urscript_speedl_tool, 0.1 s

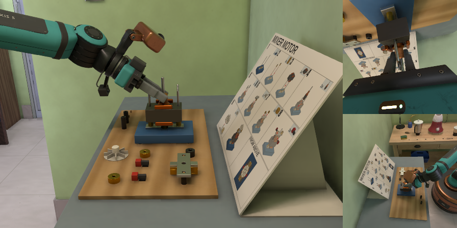R -31 255 844, 81 58 -2, 3 0 100, 21. Camera 379, -1 34 94, 100 3 0

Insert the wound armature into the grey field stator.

speedl(in_tool([0.000, 0.000, 0.000, 0.00, 0.00, 0.00]), a=5)
rq_move(255)
